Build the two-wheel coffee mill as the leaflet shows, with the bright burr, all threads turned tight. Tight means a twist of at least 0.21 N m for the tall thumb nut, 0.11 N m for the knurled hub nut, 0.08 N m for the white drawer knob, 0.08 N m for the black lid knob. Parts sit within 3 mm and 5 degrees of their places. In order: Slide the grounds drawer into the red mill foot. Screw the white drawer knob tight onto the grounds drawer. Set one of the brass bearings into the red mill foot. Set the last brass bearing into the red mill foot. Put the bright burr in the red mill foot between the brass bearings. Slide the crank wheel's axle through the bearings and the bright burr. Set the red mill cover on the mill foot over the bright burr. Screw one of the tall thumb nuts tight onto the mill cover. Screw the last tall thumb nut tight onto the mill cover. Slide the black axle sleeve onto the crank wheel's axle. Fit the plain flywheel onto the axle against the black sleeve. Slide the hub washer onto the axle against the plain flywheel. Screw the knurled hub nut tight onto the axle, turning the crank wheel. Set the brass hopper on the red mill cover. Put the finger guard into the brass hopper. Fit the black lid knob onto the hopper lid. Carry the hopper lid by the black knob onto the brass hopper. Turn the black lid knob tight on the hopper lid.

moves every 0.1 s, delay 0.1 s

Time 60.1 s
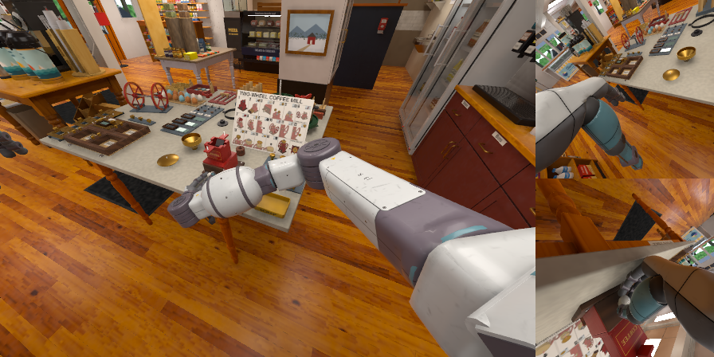C545 R437636396540497592423553535016t521539653i534575654m509576654e537580344 L350566328499600500552501414119t522514651i534370654m509370654e335557203 E478544

R499502501
R499501501
R499500502
hold
R500499501
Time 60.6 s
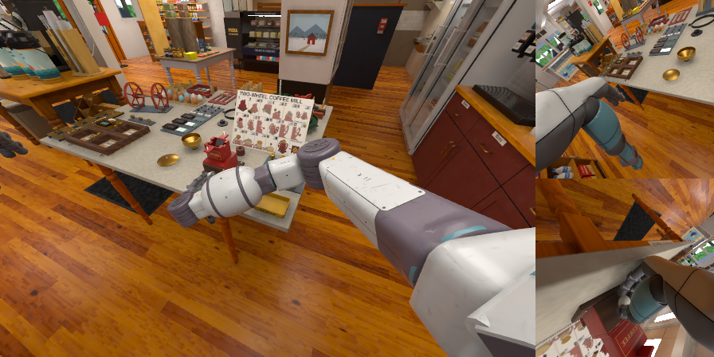C545 R436636396540497592423553535016t521538653i533575654m509575654e537580344 L350566328499600500552501414119t522514651i534370654m509370654e335557203 E478544

R500498500
R501498500
hold
R502500499
R502500499
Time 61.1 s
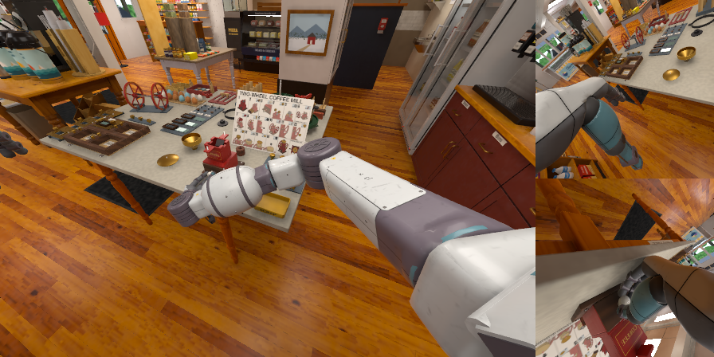C545 R437636396540497592423553535016t521538653i534575654m509575654e538580344 L350566328499600500552500414119t522514651i534370654m509370654e335557203 E478544

R502501499
hold
R501502500500500500500t501516496
hold
R500502500
